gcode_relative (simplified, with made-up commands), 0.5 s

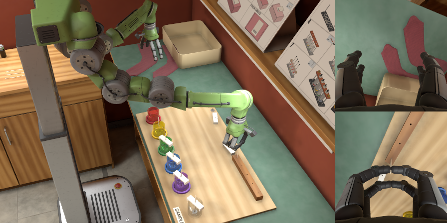R 615 -390 98, 0 0 -100, -87 -50 0, 0, tips 19 -7 130, 18 7 129, -18 6 130, -18 -6 130. L 452 346 167, 0 0 -100, -26 97 0, 126, tips 18 74 147, 18 -74 146, -18 -74 147, -18 74 147. Base. Camera 8 -1431 1301, 22 73 -65, 95 -30 -2

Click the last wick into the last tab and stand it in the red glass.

T1 G91 G1 X1.5 Y39.0 Z38.4 A0.0 B-0.1 C1.6 S0.0
